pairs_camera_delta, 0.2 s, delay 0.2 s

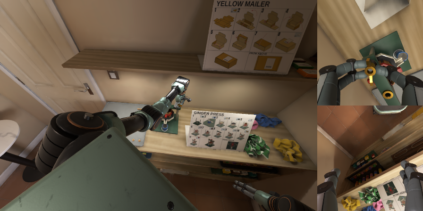R 446 434 509, 17 51 85, -75 -49 44, 126, tips 0 -75 146, 12 74 147, -12 74 147. L 160 5 856, 5 63 78, -64 62 -46, 12, tips 0 18 130, 12 -12 130, -12 -11 131. Base. Head 41 48. Camera 1705, 0 -67 -74

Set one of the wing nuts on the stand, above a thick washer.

R: position x=+0 y=+0 z=+0 rotation rx=+0.0 ry=+0.0 rz=+0.0 | L: position x=+0 y=+1 z=+1 rotation rx=-0.1 ry=+0.0 rz=+0.1 grip=+28 thumb thumb_x=+0 thumb_y=+16 thumb_z=+2 index index_x=+0 index_y=-18 index_z=+2 middle middle_x=+0 middle_y=-19 middle_z=+2 | base forward=+0 left=+0 turn_left=+0.0 | head pan=-0.1 tilt=+0.0
